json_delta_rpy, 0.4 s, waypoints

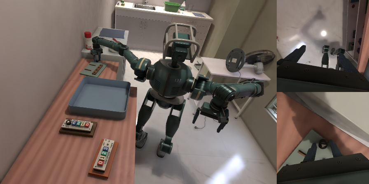R -174 -768 830, 0 0 -100, -91 42 0, 43. L 418 270 1045, 0 0 -100, 0 -100 0, 110. Base. Camera 1054 89 1630, -75 -23 -62, -38 92 12

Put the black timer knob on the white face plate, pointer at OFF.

{"right": {"position": {"x": 0.0, "y": 0.1, "z": 0.1}, "grip": 0.16}, "left": {"position": {"x": 0.0, "y": 0.1, "z": 0.0}}, "base": {"forward": 0.1, "left": 0.0, "turn_left": 0.0}}
